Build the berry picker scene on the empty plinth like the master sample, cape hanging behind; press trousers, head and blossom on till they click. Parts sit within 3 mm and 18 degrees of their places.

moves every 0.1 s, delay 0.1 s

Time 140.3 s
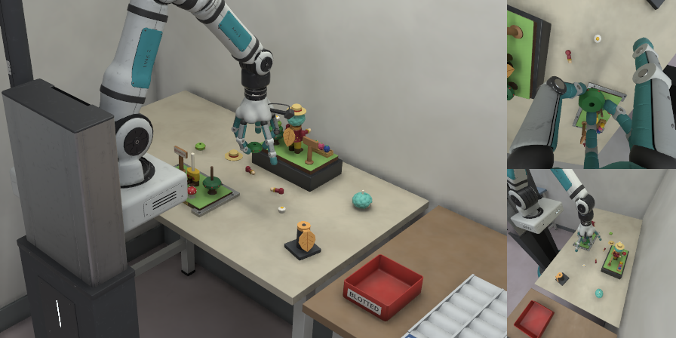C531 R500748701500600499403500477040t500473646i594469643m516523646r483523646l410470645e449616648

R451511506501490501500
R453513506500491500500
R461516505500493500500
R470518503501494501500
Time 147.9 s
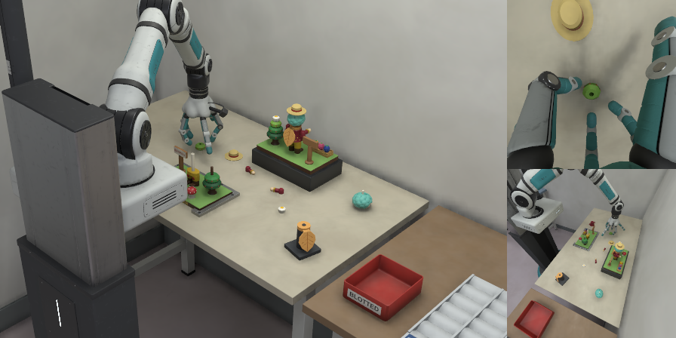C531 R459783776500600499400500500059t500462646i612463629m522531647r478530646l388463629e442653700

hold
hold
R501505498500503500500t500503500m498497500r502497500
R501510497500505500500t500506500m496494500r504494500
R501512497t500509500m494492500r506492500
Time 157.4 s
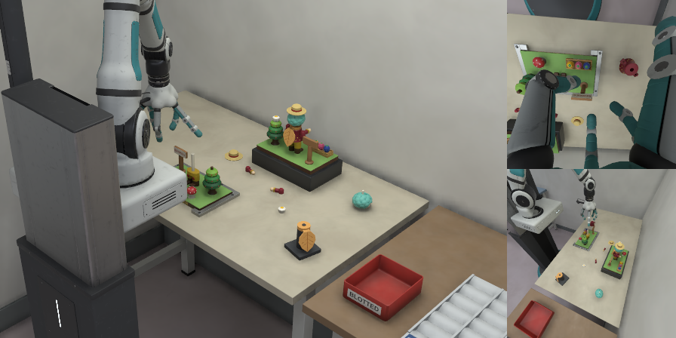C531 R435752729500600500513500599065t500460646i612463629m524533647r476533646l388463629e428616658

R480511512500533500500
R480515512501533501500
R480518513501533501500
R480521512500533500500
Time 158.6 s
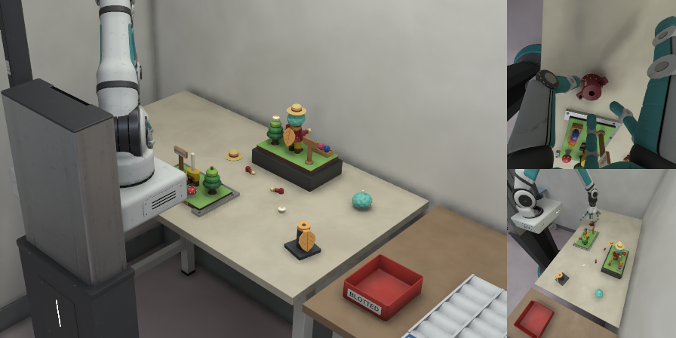C531 R411778744500600499599500516065t500460646i612463629m524533647r476533646l387463629e419633684

R500499498501500500500
R500499499
hold
hold
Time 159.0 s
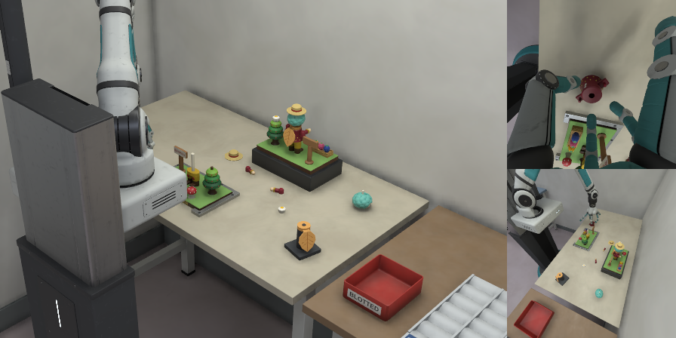C531 R411779744500600500599500516065t500460646i612463629m524533647r476533646l387463629e418633685

hold
R500505498t500502500m498497500r502497500
R501511498500500501500t500506500m496494500r504495500
R501512498t500509500m494492500r506492500
R500509499t500510500m494491500r506491500
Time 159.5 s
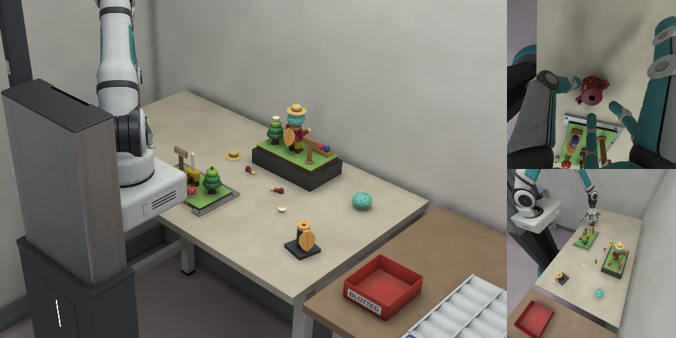C531 R411781744500600500599500516060t500462646i612463629m522531647r478531646l387463629e419634686

R500504499t500511500m493491500r507491500
Rt500503501m499499500r501498500
Rt500503499i499500501m497496499r502497499l501501501
Rt500507497i497501503m495493497r504494497l504501503
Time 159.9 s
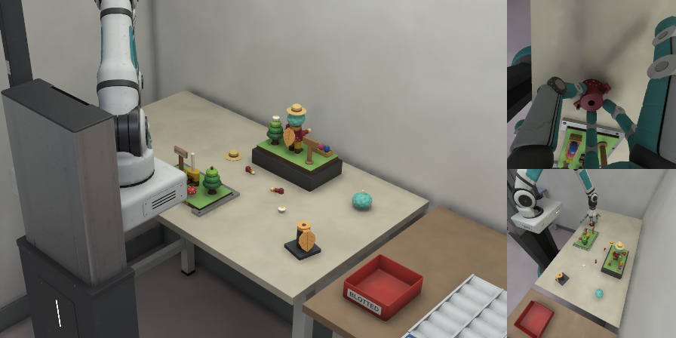C531 R412784744500600500599500516037t500474646i612463629m516522647r484522647l387463629e419636688

Rt500510496i494502505m494491496r506492496l507502506
Ri494502505r505493497l506502505
Ri494502505l506502505
Ri494502505l506502505
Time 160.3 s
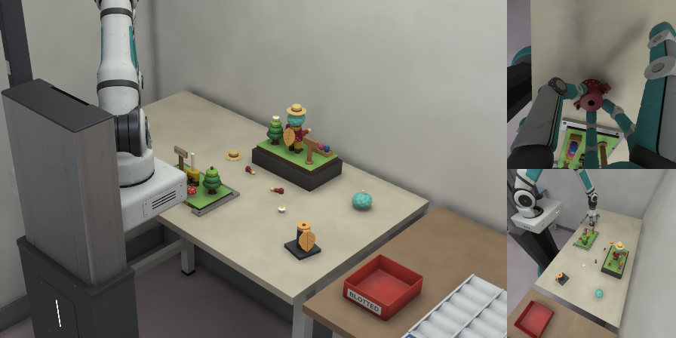C531 R412784744500600500599500516033t500475646i607465633m514520646r486520646l393465634e419636688

Ri494502504l506502504
Ri494502504l506502504
Ri494502504
Ri493502504l505502503
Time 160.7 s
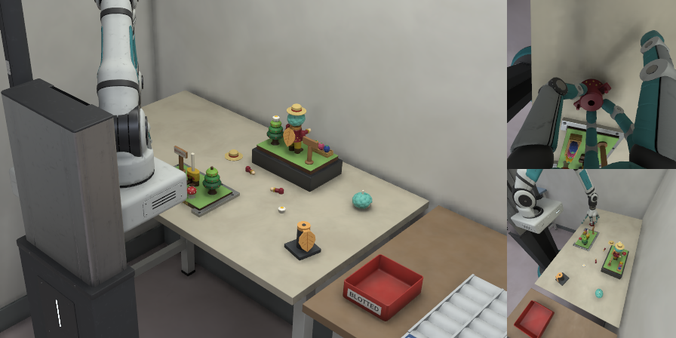C531 R412784744500600500599500516033t500475646i600467639m514520646r486520646l401467640e419636688

R500498499i493502504l505502503
R500491499i493502504
R501482498i495502503l503501502
R506472494500497500500
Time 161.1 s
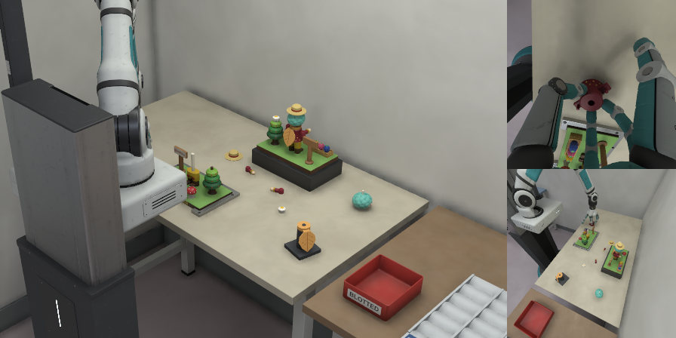C531 R412783744500600500599500516033t500475646i593470643m514520646r486520646l406469643e419635687

R513466491500495500500
R520463488500492500500
R525462484500490500500
R527461482500489500500
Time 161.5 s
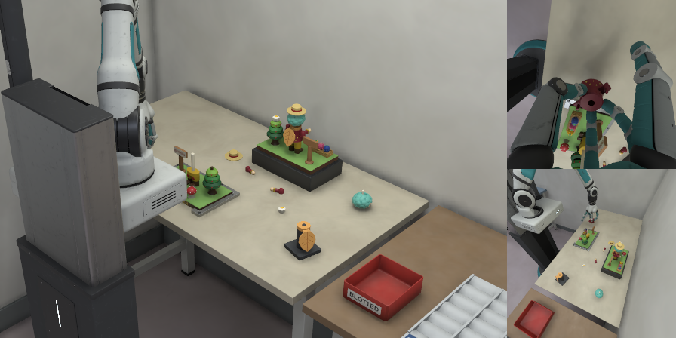C531 R417769741499600500597501524033t500475646i590471645m514520646r486520646l407470644e422626677

R528462482500489499500
R530466481500488499500
R533470480500487500500
R536476478499486500500
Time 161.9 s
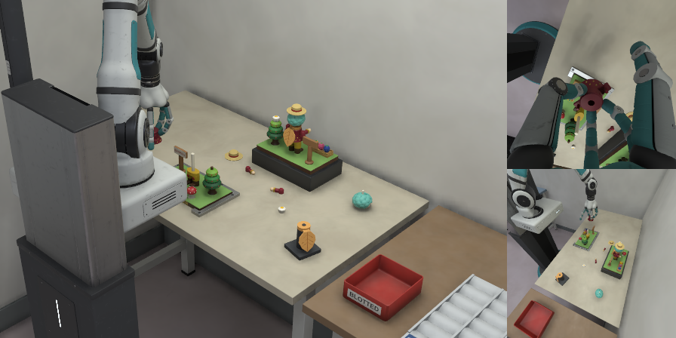C531 R430753733500600501591500541033t500475646i590471645m514520646r486520646l407470644e427617661

R539484475499485499500
R541493475500484499500
R540500476500484499500
R533508479500487499500
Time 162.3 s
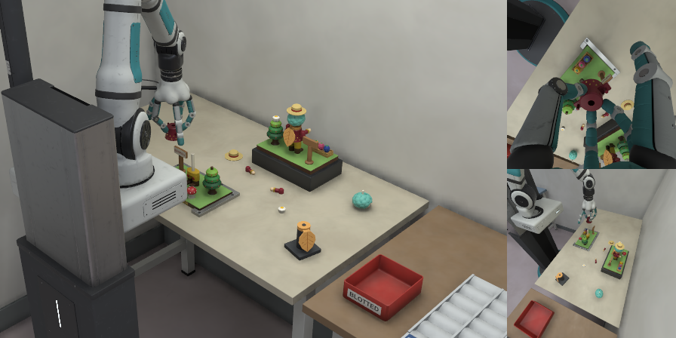C531 R447746723500600501580500561033t500475646i590471645m514520646r486520646l407470644e431613650

R524514485500490499500
R513516492
R505514497499498500500
R501508498
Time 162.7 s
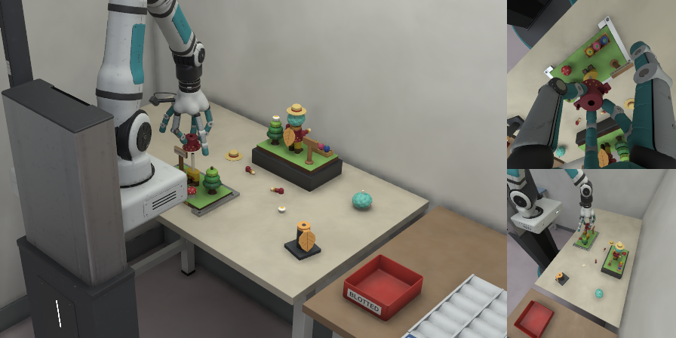C531 R458751717500600501570500572033t500475646i590471645m514520646r486520646l407470644e435614651

hold
hold
hold
R500499499501501500500
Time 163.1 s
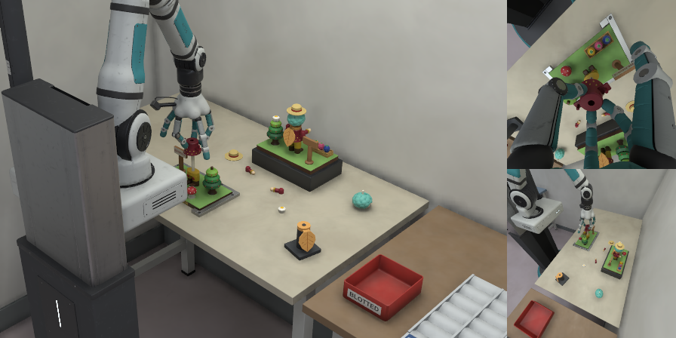C531 R458753717500600500569500572033t500475646i590471645m514520646r486520646l407470644e435615652

R501499499501502500500
R501500498
R501501498
R500502498
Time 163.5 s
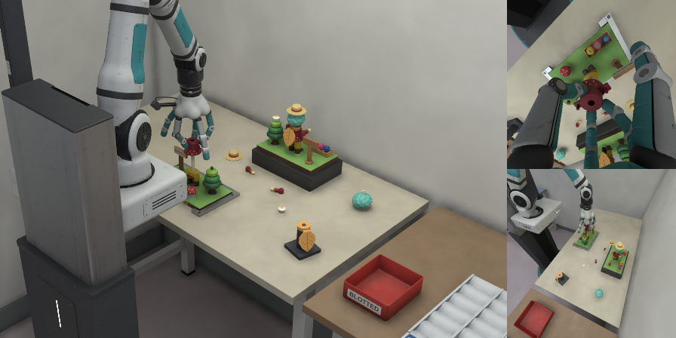C531 R458753717500600501570500571033t500475646i590471645m514520646r486520646l407470644e435615652

R500502499
R500501499
R500501499
R500502498
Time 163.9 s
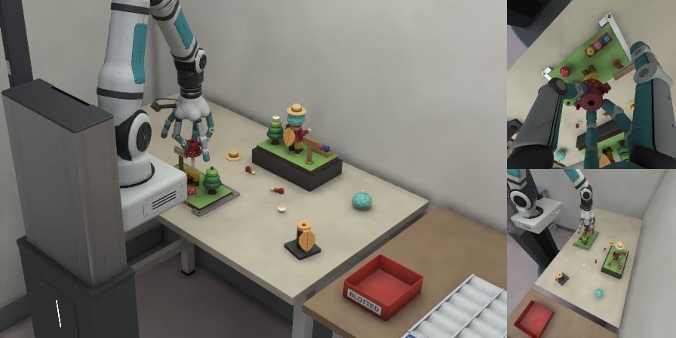C531 R458754717500600500570500571033t500475646i590471645m514520646r486520646l407470644e436615653

R500502498
R500502499
R500503499
R500504499
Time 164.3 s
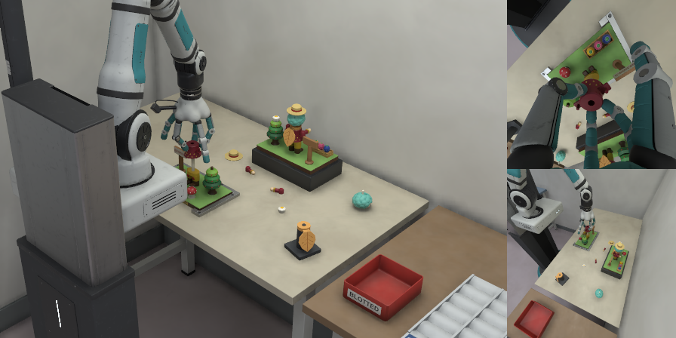C531 R458756716500600500570500571033t500475646i590471645m514520646r486520646l407470644e436615654

R500505498
R501505498
R501504499
R500504499
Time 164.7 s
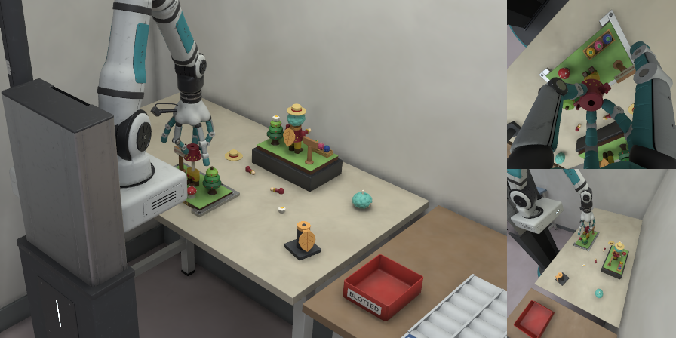C531 R458758716500600500570500571033t500475646i590471645m514520646r486520646l407470644e437616656

R500504499
R500504499
R500504499
R500504498
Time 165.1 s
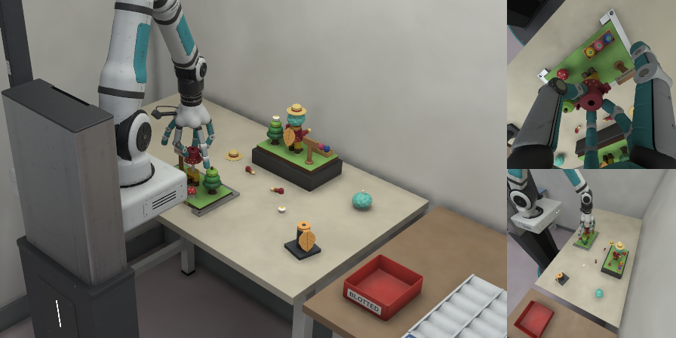C531 R458760717500600500570500571033t500475646i590471645m514520646r486520646l407470644e438617658

R500505498
R500505499
R500504499
R500504499
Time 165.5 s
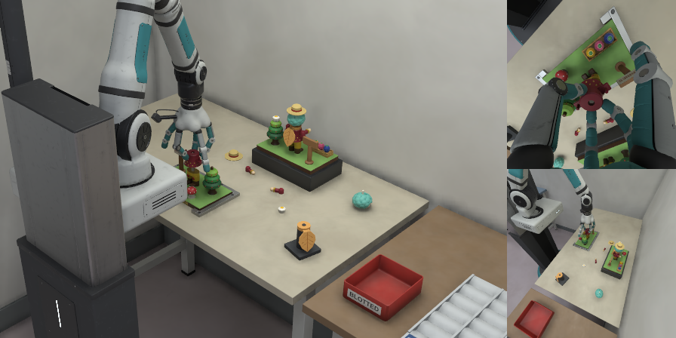C531 R458763716500600500570500571033t500475646i590471645m514520646r486520646l407470644e438618660

R500504498
R500504499
R500505499
R500505499
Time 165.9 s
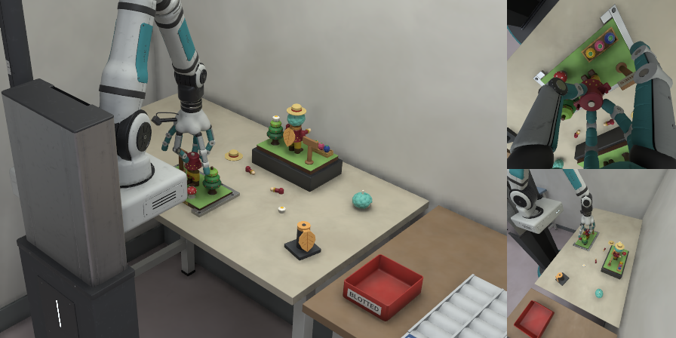C531 R458765717500600500570500571033t500475646i590471645m514520646r486520646l407470644e439619662

R500504498
R500504498
R500504499
R500503499
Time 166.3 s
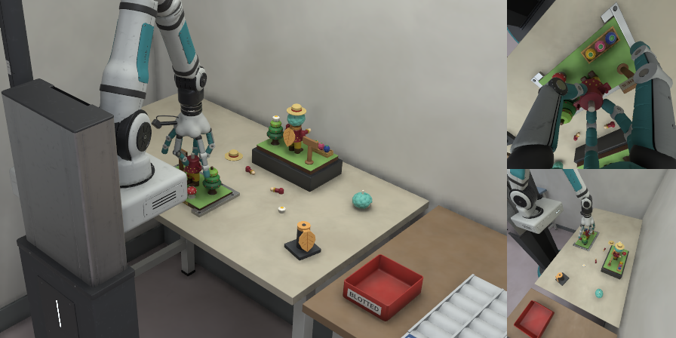C531 R458768716500600500570500571033t500475646i590471645m514520646r486520646l407470644e440620664

hold
hold
hold
Rt500504498m498497499r502497499
R500500499t500501500m500499500r500499500
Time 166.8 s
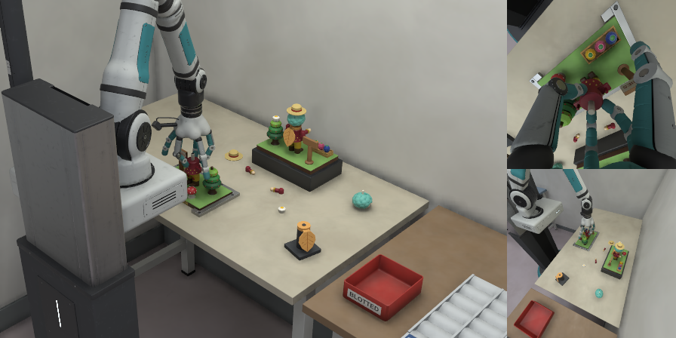C531 R458769716500600500570500571033t500475646i590471645m514520646r486520646l407470644e440620664

Rt500499500m500501500r500501500
Rm500501500r500501500
Rt500499500m501501500r499501500
R500498498t500499500
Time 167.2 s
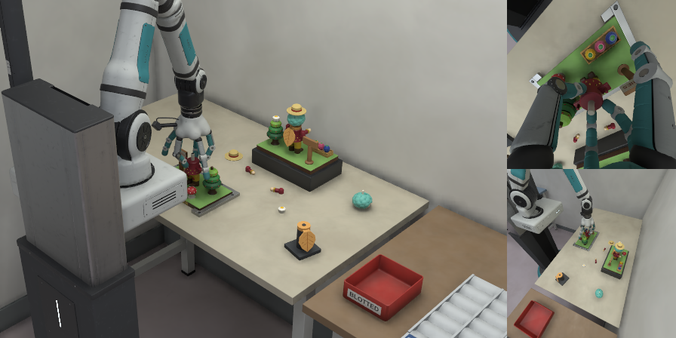C531 R458769717500600500570500571036t500473646i590471645m515521647r485521646l407470644e440620665

R500490498t500496500m502503500r497503500
R501480499
R504469499500499500500i508498496m502503500r498503500l493498496
R510462498500498500500t500498500i513496492m502502500r499502500l489496493
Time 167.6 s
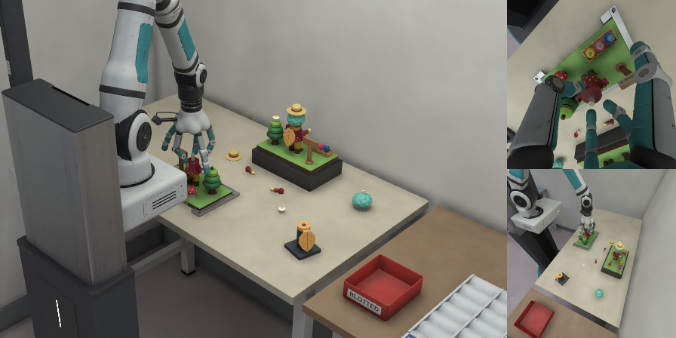C531 R459763716500600500570500571043t500470646i590471645m517523647r482524646l407470644e439618661

R525467497500494500500i515495491m501502500l490497493
R541479496500490500500i512496491r499501500l492498494
R551492496500488501500i510496492m501501500l493498494
R553502496500487501500i504498496l491497492
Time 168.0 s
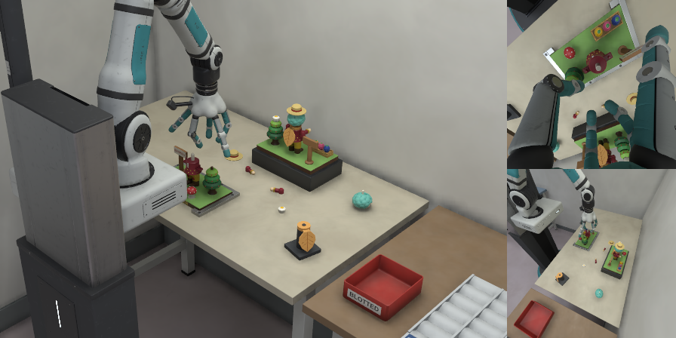C531 R472751716499600501562500579047t500468646i607466635m518525647r482525646l396466637e439615652

R553508496500487500500
R552511495500487500500i504499497l495498496
R550518495500487500500i503500498
R546525495500488499500i504499496
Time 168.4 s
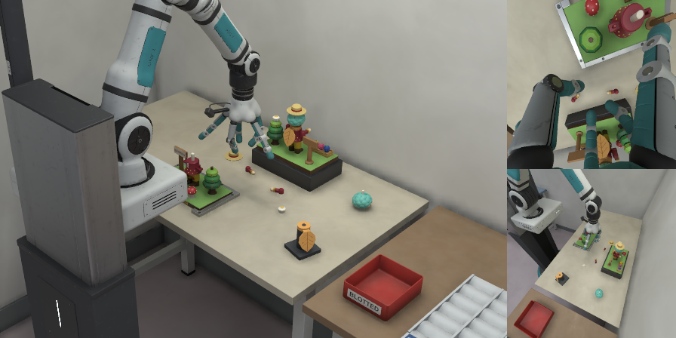C531 R496755714497600501544501590048t500468646i609464633m519526647r481525646l387463629e450619657

R540533496501490499500i503499497
R533538497501492500500i504499496
R525540497500494499500i504499496
R518538498500495499500
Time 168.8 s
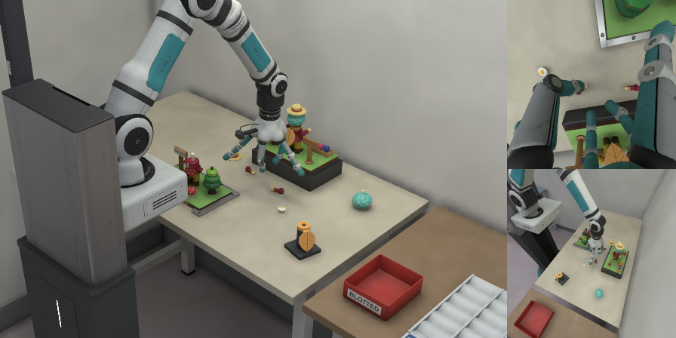C531 R512771713496600501531501595048t500468646i610464632m519526647r481525646l387463629e465630665

R510530499i502499497
R504522499
R500511498i502499498
Ri502499498
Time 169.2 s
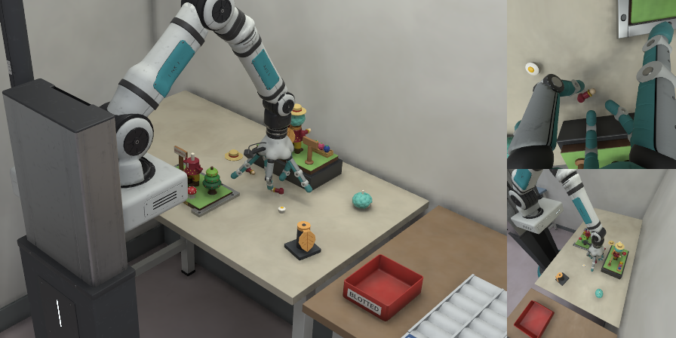C531 R516783713497600500528501596048t500468646i609465633m519526647r481525646l387463629e473639670

hold
Ri504499496
hold
hold
R500499500i502499498
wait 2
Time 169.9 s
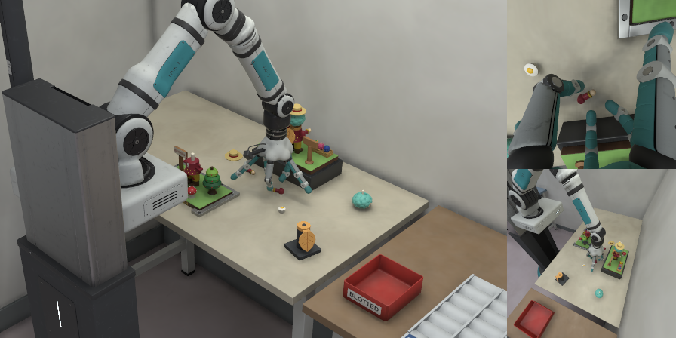C531 R516783713497600501528500596048t500468646i609465633m519526647r481525646l387463629e474639671

Ri504499496
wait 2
R500503499501502500500t500503500m498497500r502498500
R500506499501504500500t500506500m496494500r504495500
R500508499500503500500t500509500m494492500r506492500
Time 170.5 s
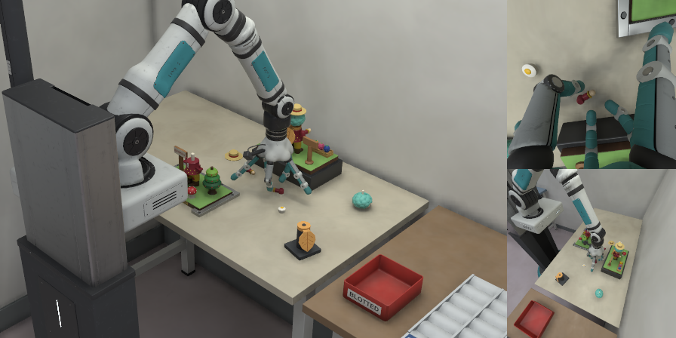C531 R516784713497600501530500595045t500470646i609465633m518525647r482525646l387463629e474639671

R500508499t500510500m493491500r507491500
R500508499t500511500m493491500r507490500
R500506499t500511501m493490500r507490500
R499504499t500501500m498498499r501498499
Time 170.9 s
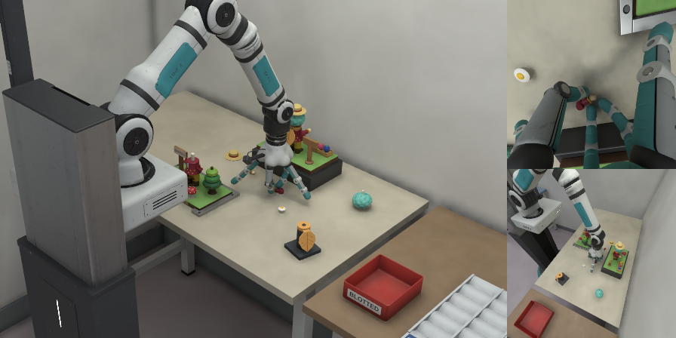C531 R517788713497600501531500595020t500483647i609465633m511515647r489515647l387463629e475642672

Rt500507496i502499498m495493496r504494496l502501501
Rt500501499i504499496m498497499r501499499l500500499
Rt500504499m498498499r502497499l500500499
Rt500509496i501499499m496495496r505493496l502501502
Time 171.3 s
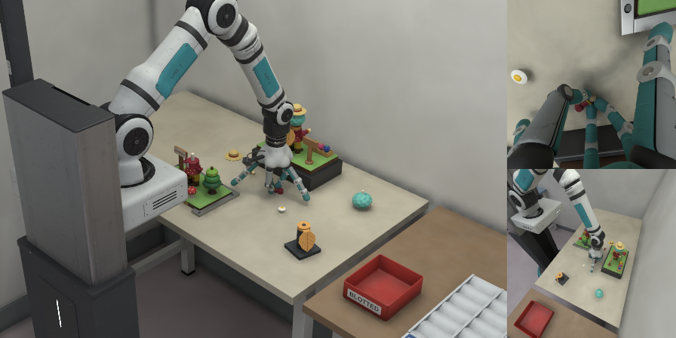C531 R516789713497600501531500595012t500486646i609465633m507510646r491512646l389464630e476642673

Rt500514492i498500502m493491493r508489493l503501503
Ri495501504m493490493l505502504
Rt500513492i494502505r507489493l506502505
Ri494502504m494491494l506502505
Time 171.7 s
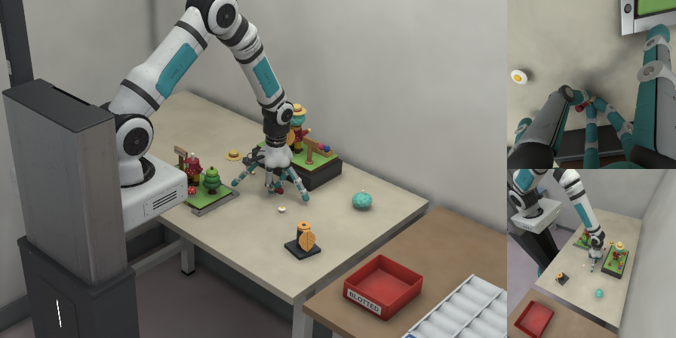C531 R516789713497600501531500595009t500488646i606465635m506509645r493511646l392465633e476642673

Ri496502503l506502504
Ri497501502l506502504
Ri495502503l506502504
R500497499m494492494l506502504
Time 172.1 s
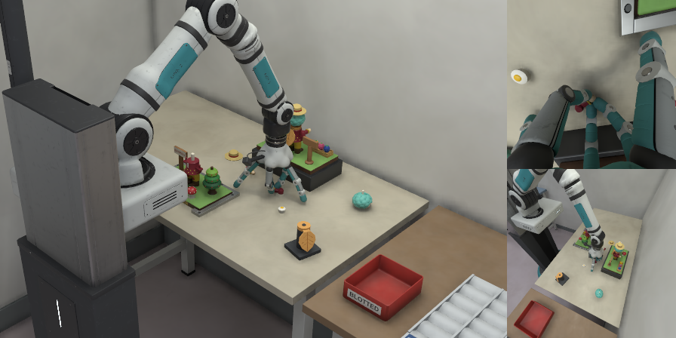C531 R516789713497600501531500595008t500488646i600467639m506509645r492510646l399468638e476642673

R500489499
R499479498i495501502l506502503
R496466499500498500500i495501502l506502503
R492457500500496500500i495501502
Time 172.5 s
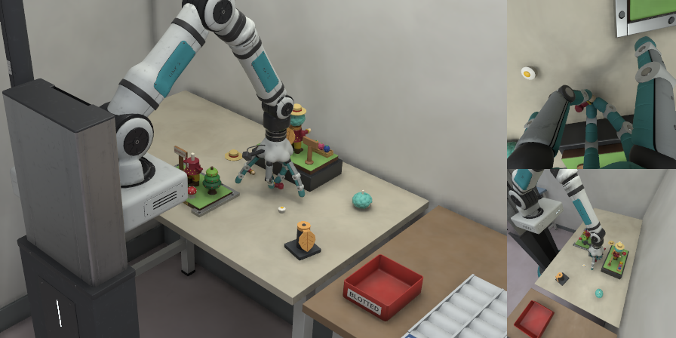C531 R516783713497600501531500595008t500488646i594469643m506509645r492510646l406470642e474639671

R485452500500494500500i496502502r507489492l503501502
R480450500500491500500
R471455501500486501500
R461464502500481501500
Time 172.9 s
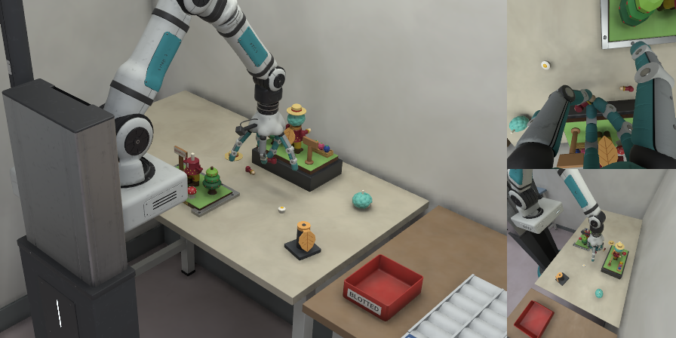C531 R509761714498600501519499598008t500488646i590471645m506509645r493510646l410471644e462627663

R453475502500477500500
R449483502500475500500
R447488503499475501500
R446491503499474501500
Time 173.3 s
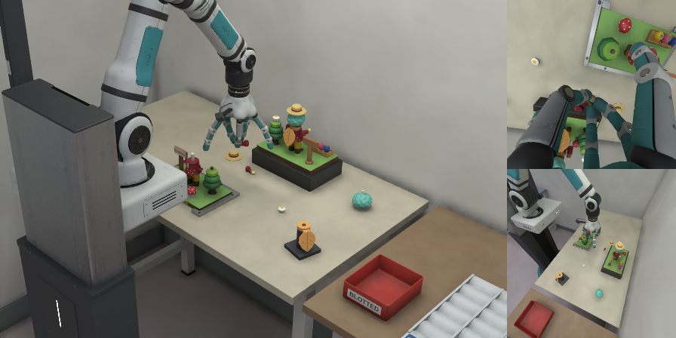C531 R487751715498600500484500599008t500488646i589471645m506509645r493510645l410471645e448618656

R446494502500474501500
R446496502500474501500
R447502502500474501500
R450510502500476501500
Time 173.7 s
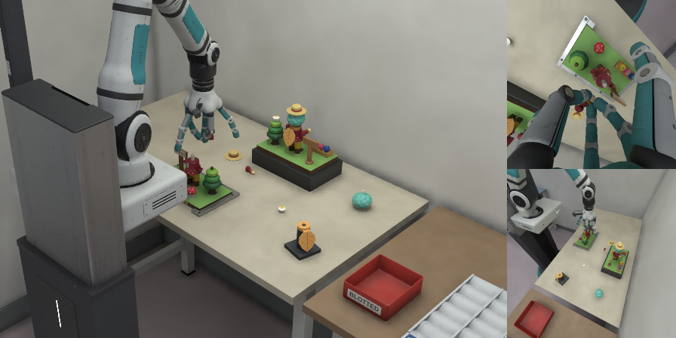C531 R463749716498600498446501584008t500488646i589471645m506509645r493510645l410471645e437615651

R464522502500483501500
R480531500500490502500
R492529500
R498520499
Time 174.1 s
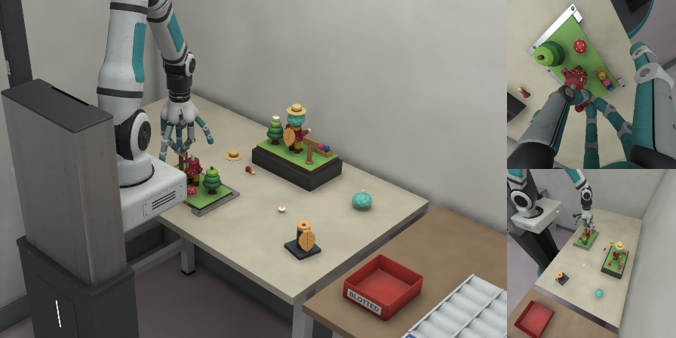C531 R449760717497600497428500570008t500488646i589471645m506509645r493510645l410471645e434616657

R500509499501500500500
R501502498
Rm494493495r506488492l501500501
R500499499
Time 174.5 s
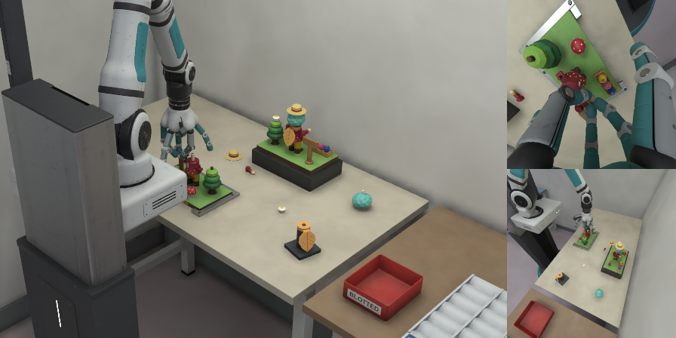C531 R449764717497600498428500570008t500488646i589471645m506509645r493510645l410471645e435618661

hold
R499499500500501500500
R498500500500502500500
R499502499500502500500
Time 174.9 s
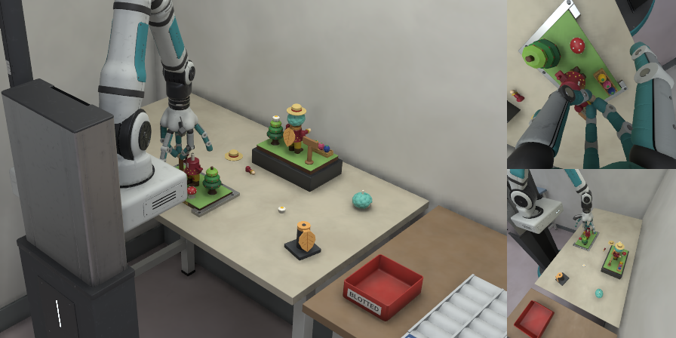C531 R449764717497600498429500570008t500488646i589471645m506509645r492510646l411471645e435618661

R500503499
R500503499
R500502499
R500502498
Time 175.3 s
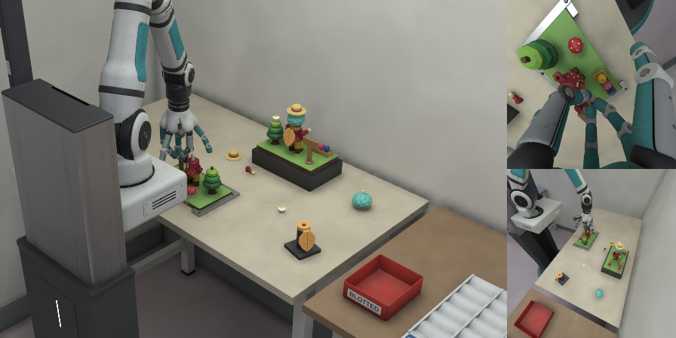C531 R448766717497600498430500571008t500488646i589471645m506509645r492510646l411471645e436619663

R501502498
hold
R500501499
R500503499
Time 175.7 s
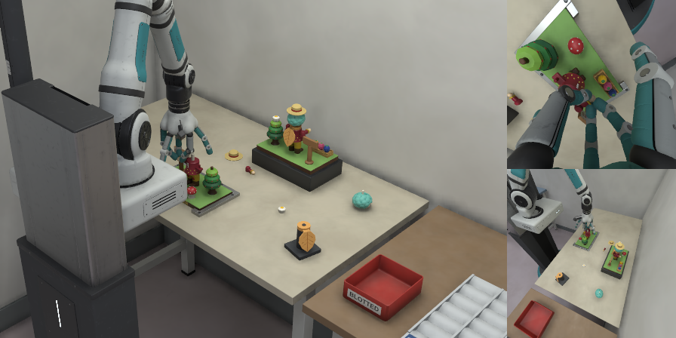C531 R449767717497600498430500571008t500488646i589471645m506509645r492510646l411471645e436619664

R500503499
R500503499
R500503499
hold
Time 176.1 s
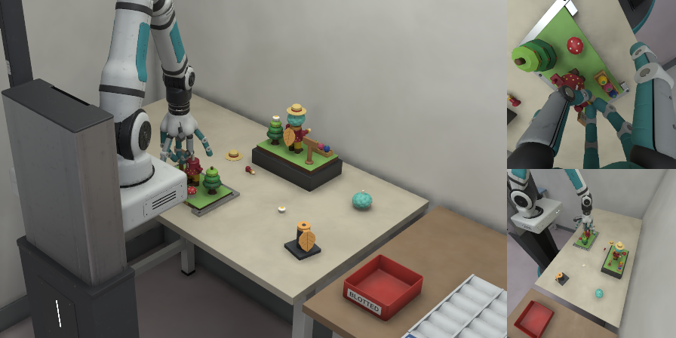C531 R449768717497600498430500571008t500488646i589471645m506509645r492510646l411471645e436620665

hold
hold
Rt500507496m497496498r504494496
R500500499t500499500m500499500r500499500
Rm500501500r499500500
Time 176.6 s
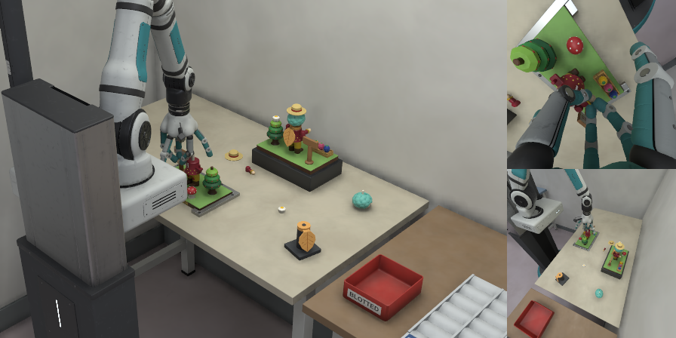C531 R449769717497600498430500571009t500487646i589471645m506509645r492510646l411471645e436620666

Rr499501500
Rt500500499m501501499
Rt500499499m501501499r500501499
R499495498t500498500m502502500r499502500
